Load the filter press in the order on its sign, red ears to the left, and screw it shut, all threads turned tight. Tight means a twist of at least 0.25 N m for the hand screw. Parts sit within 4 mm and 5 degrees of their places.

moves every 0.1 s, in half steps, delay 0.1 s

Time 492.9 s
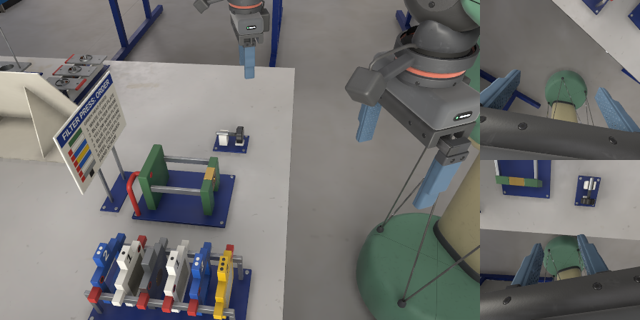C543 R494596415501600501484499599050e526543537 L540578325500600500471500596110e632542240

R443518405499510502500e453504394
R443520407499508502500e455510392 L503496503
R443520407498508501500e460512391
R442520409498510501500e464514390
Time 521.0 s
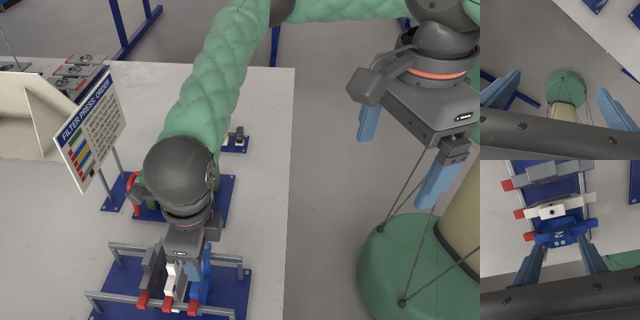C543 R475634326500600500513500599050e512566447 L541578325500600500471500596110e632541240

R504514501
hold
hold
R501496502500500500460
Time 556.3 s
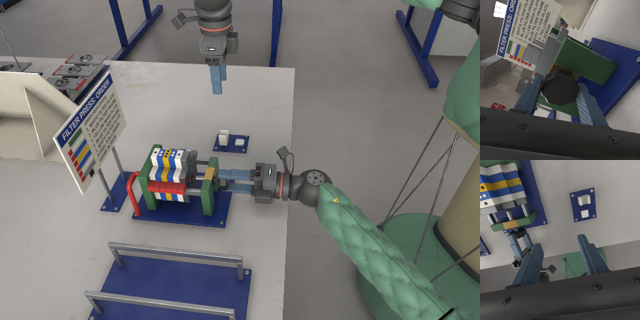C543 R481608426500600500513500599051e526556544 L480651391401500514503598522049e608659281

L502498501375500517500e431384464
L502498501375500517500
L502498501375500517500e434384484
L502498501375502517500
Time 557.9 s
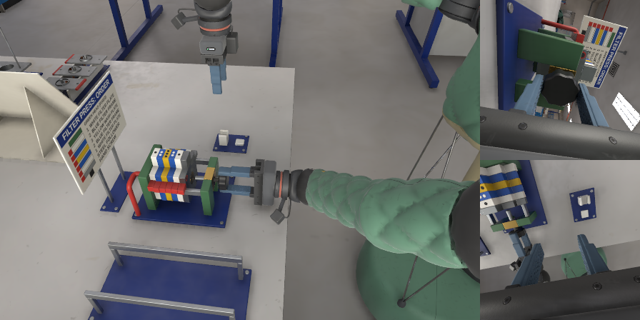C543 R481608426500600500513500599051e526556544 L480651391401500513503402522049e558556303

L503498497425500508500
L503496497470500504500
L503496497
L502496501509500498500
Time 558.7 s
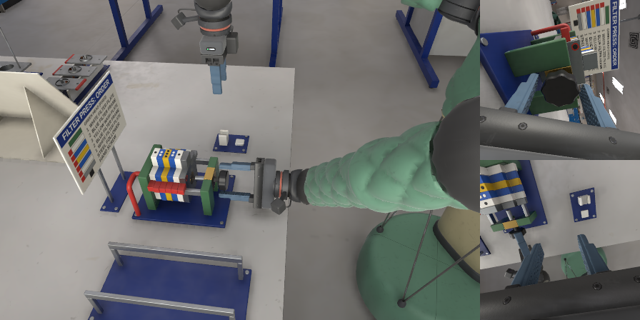C543 R481608426500600500513500599051e526556544 L479651391401500513504406534062e559556303

Re494508492 L502496499627500485500e547634411
L504498499627500485500
L502496501627502483500
L502498499627502483500e559634446
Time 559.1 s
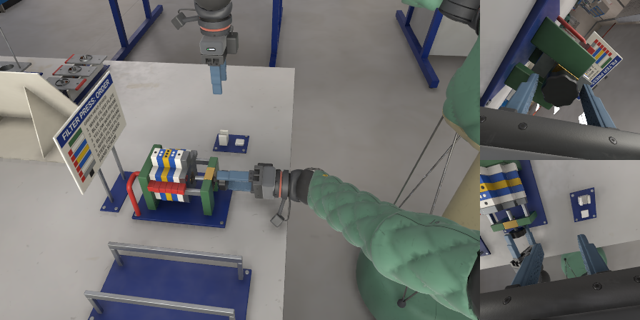C543 R481608426500600500513500599051e526556544 L479651391401501513493415448062e568582283

L502496499625500485500
L502498499625500485500e555626474
L502498499625500485500
L502496499625500485500e558624493
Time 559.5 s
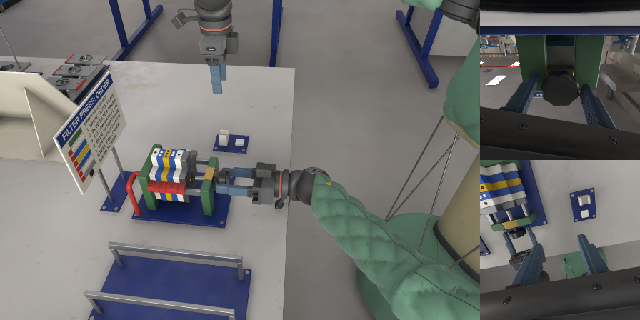C543 R481608426500600500513500599051e526556544 L479651391401501514486488402062e580608274

L504496499627500483500
L504496499625500485500e557618512
L504500499625500485500
L502498501625500485500e558616529
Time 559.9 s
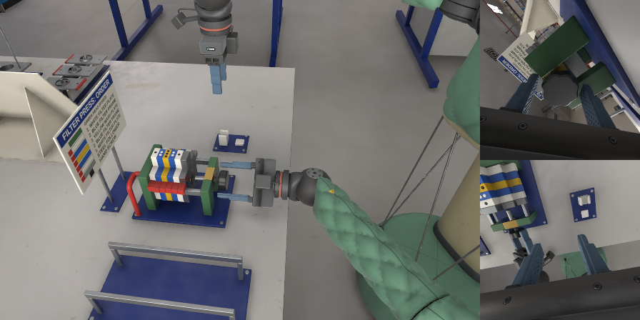C543 R481608426500600500513500599051e526556544 L480651391401501514492578438062e596638274

L502498499625500483500
L502496499616498484460e556608545
L502498499575498492460
L502496501530500498460
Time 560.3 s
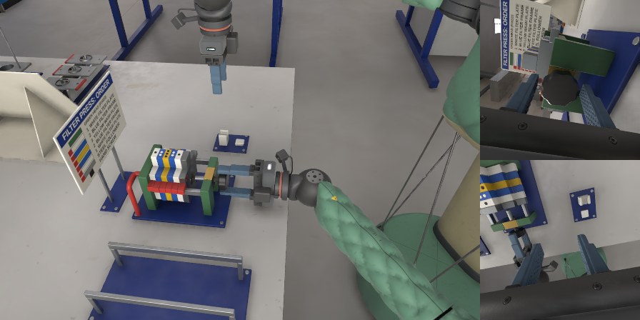C543 R481608426500600500513500599051e526556544 L479651391401501514502600508062e605655279

L502498499504500501460
L502498499499500502490
L502498499500500500490
L502498499500500500490
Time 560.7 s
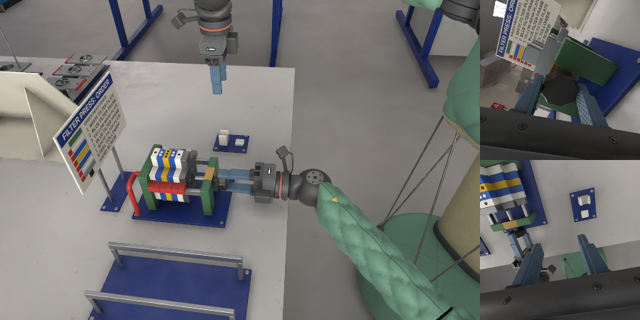C543 R481608426500600500513500599051e526556544 L480651391401500514503598522048e608659281

hold
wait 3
L502498501450500507500
L502498501401500514500e443408466
L502498501377500518500
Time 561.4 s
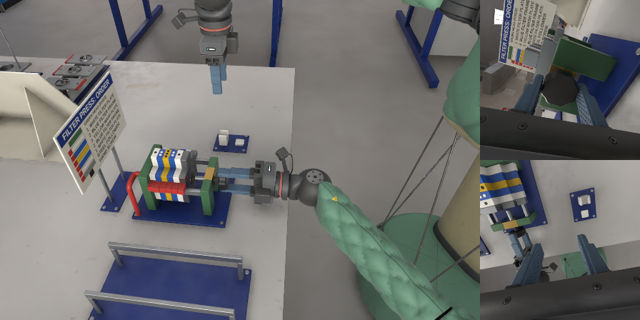C543 R481608426500600500513500599051e526556544 L480650391401500513500600500048e606656280

L502498501375502517500e433384473
L502498501372502519500
L502498501373502517500e434380490
L502498501373502517500
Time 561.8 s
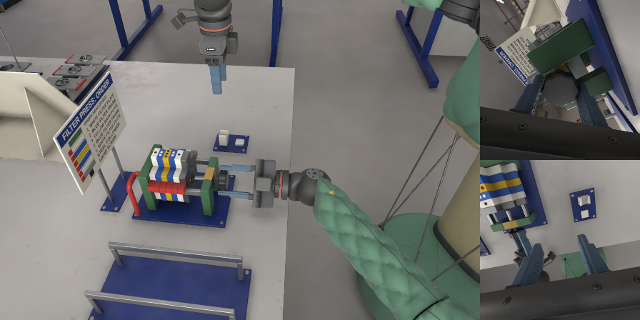C543 R481608426500600500513500599051e526556544 L479650391401500513489555417048e590627273

L502498501373502517500e435378509
L502498501375502517500
L502498501373502517500e436374530
L502498501373502517500
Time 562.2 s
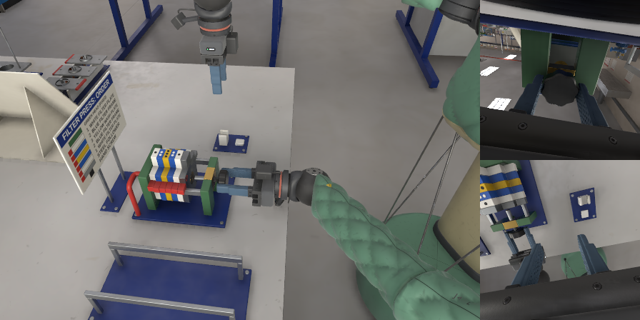C543 R481608426500600500513500599051e526556544 L479650391401500513488468406048e578602275

L502498501373502517500e439372549
L502498501375502517500
Re494504490 L500498500375502517500e442374575
L501498498375502517500
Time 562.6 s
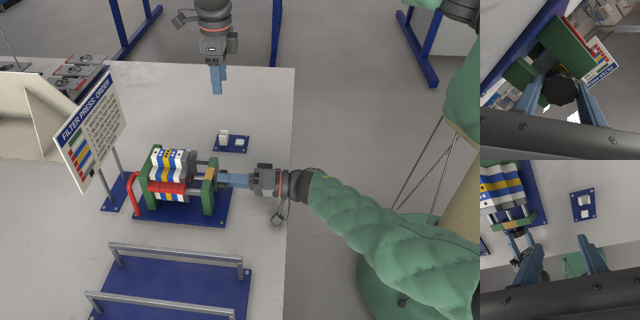C543 R481608426500600500513500599051e526556544 L479650391401500513496406466048e566577287

L501498498373502517500e445374607
L502498501375500515500
L502498499382500515513
L501498498423500510500
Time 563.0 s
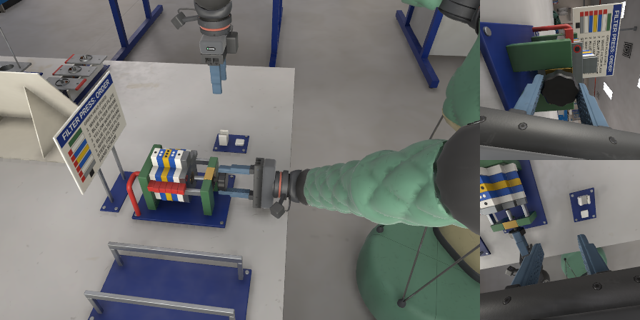C543 R481608426500600500513500599051e526555544 L479651391401499513506409542048e558557303

L501496498470500502500
hold
L504496501509500498500
L503498503550502493500
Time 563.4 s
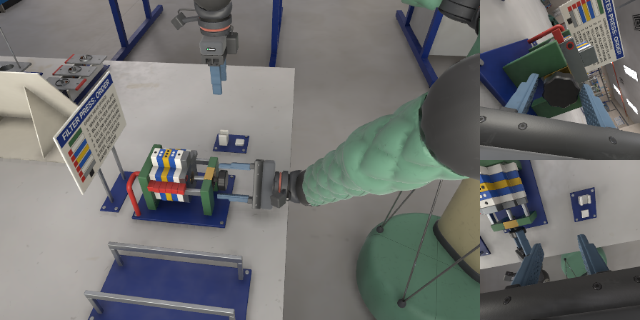C543 R481608425500600500513500599051e526555543 L479651390401500513508421561061e556548313

L503498503595500487500e527596404
L503500497621500484500
L503498497627500483500e543634396
L503496497627500483500
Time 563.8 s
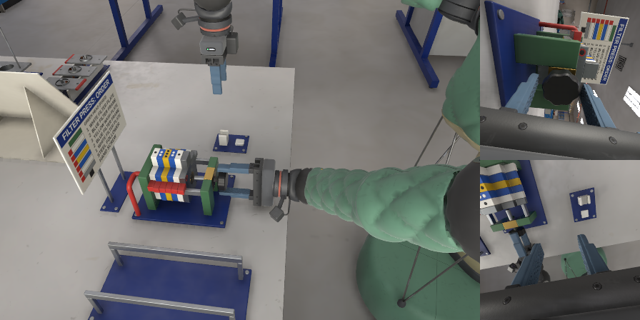C543 R481608426500600500513500599051e526556544 L479651391401501513499400500061e561563297

L502494499625500485500
L504502499625500485500e555642436
L501496498627500485500e553632452
L502498499627502485500
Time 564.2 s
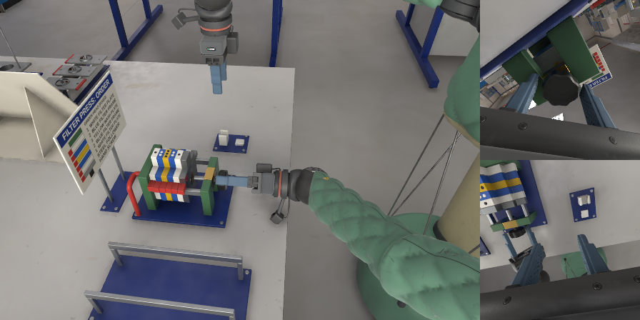C543 R481608426500600500513500599051e526555544 L479651391401501513489437423061e572589280

L502494499627500485500e557628472
L505498497625500485500
L502496501625500485500e555624495
L502500499627500483500
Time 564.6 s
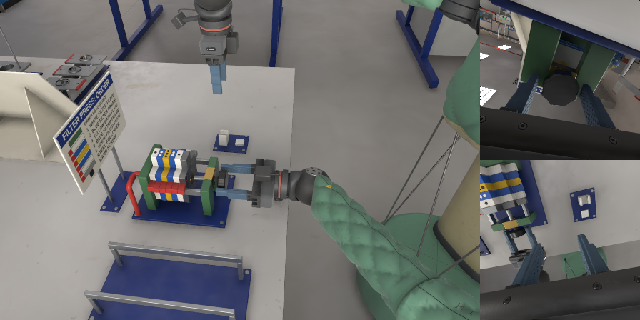C543 R481608426500600500513500599051e526556544 L479650391401501513487522403061e583614273

L502498501625500485500e557618512
L504500499627500483500
L502496499625500485500e558616529
L504498499623500484500
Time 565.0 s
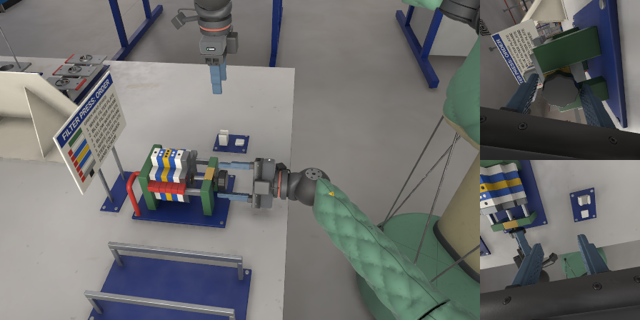C543 R481608426500600500513500599051e526556544 L479651391401501514495590456061e596638275

L502496499618500485460e557608543
L502498499575500492460
L502496499530500498460
L502496499504500501460
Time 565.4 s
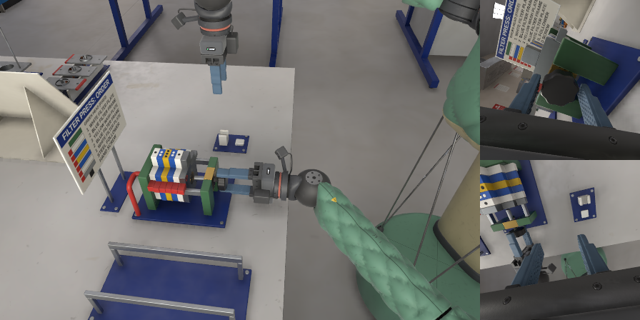C543 R481608426500600500513500599051e526556544 L479651391401500514503598522049e607659281

L502498499500500500490
L502498499500500500490
L502498499500500500490
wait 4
L502498501450500507500
L502498501401500514500e445410468
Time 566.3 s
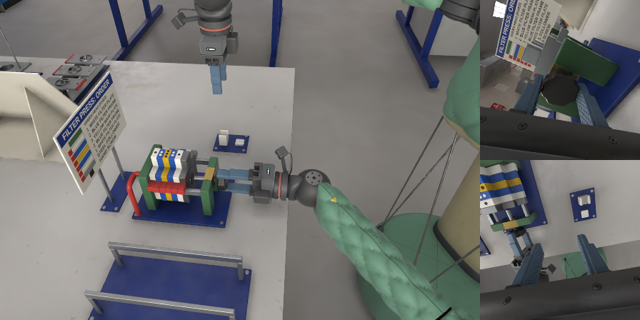C543 R481608426500600500513500599051e526556544 L479651391401500514503598522049e607659281

L502498501375500517500
L502498501375500517500e433382473
L502498501373500517500
L502498501375502517500e434380490
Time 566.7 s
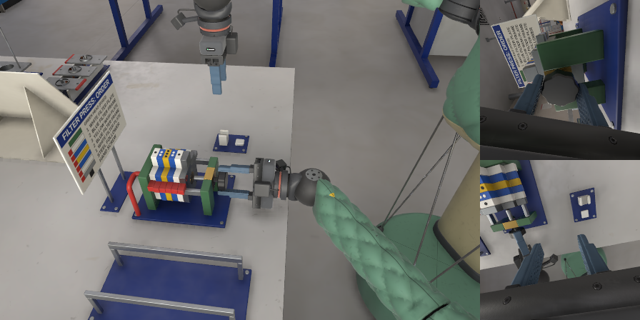C543 R481608426500600500513500599051e526556544 L479650391401500513493585448049e596639275

L502498501371502516500
L502500501373502517500e438382508
L502500501375502517500
L502500501375502517500e438380529
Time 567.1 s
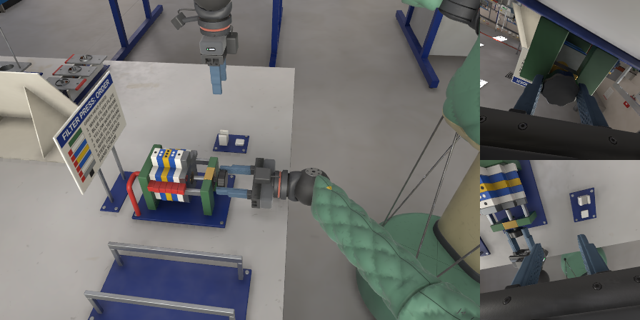C543 R481608426500600500513500599051e526556544 L479650391401500513487512402049e584615273

L502500499373502517500
L502500499375500517500e438374551
L502500499375500517500
Re494506492 L502500499373500517500e441372577
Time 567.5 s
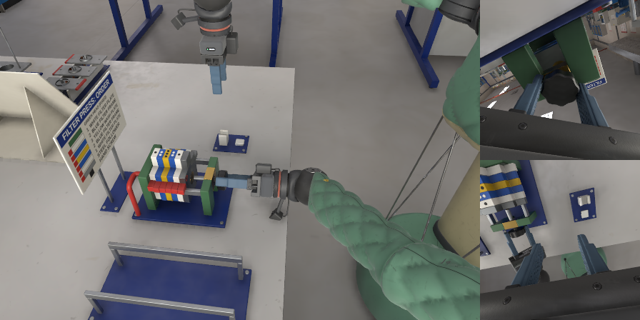C543 R481608426500600500513500599051e526556544 L479650391401500513491430429049e572590280

L502498499375500515500
L502498499373500517500
L502498499375500515500e453382616
L502498499384500514513
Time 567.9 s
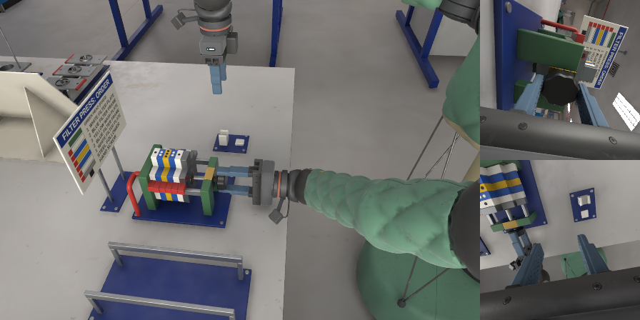C543 R481608426500600500513500599051e526556544 L479651391401499513503402521049e559557302

L502498499425500510500
L503496497472500503500
L503496497
L502496499509500498500
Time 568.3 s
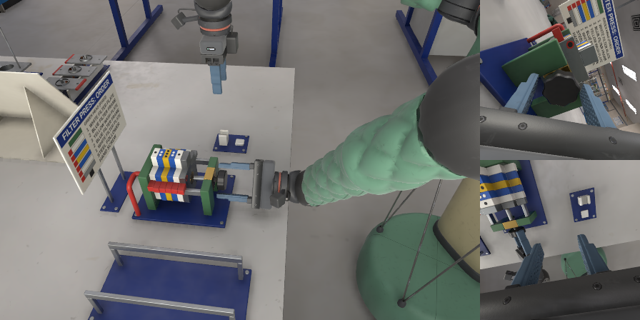C543 R481608426500600500513500599051e526556543 L479651391401500513508422562062e556548313

L501498502550500493500
L501498502595500487500e524596405
L502498499619500483500
L503498497627502483500
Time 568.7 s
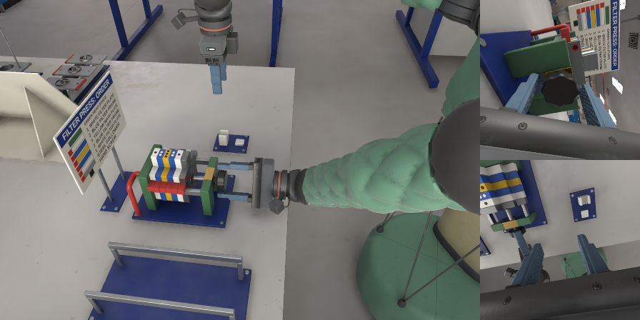C543 R481608426500600500513500599051e526556544 L478651391401501513502403523062e561562297

Re494510492 L503498497627502485500e548638410
L502496499627500485500
L502496501625500483500
L502498499625500483500e556634449
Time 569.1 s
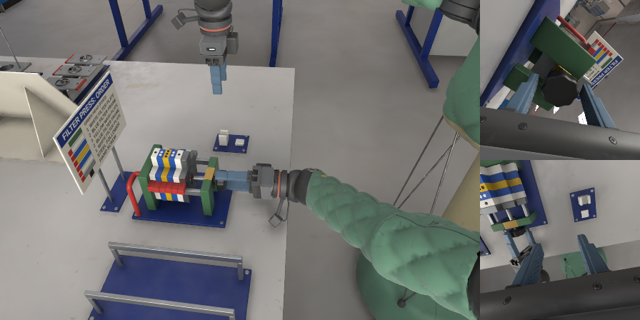C543 R481608426500600500513500599051e526556544 L478651391401501513491421439062e571589280

L502496499627500485500
L504498499627500485500e557632474
L503498497622500486500
L502496499623500484500e555618495
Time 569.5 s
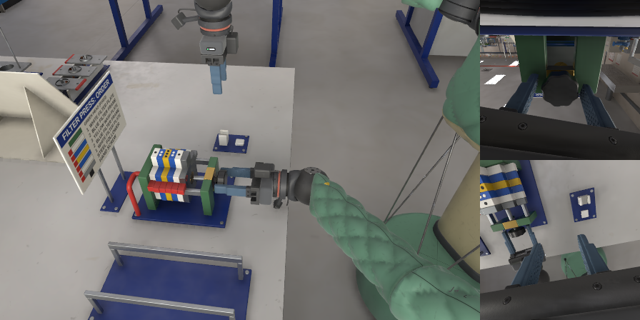C543 R481608426500600500513500599051e526556544 L479651391401501513487500401062e583614274

L502498499625500485500
L502496501625500485500e557618512
L504500499625500485500
L502496499625500485500e557614528
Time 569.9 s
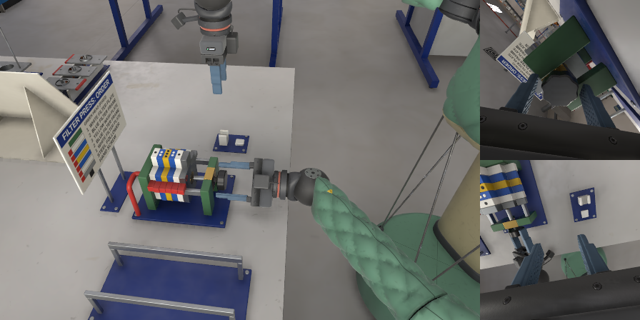C543 R481608426500600500513500599051e526556544 L478651391401501514491571430062e593633274

L504498499625500485500
L502496499616500484460
L504500499577500490460e538572535
L502496499530500498460
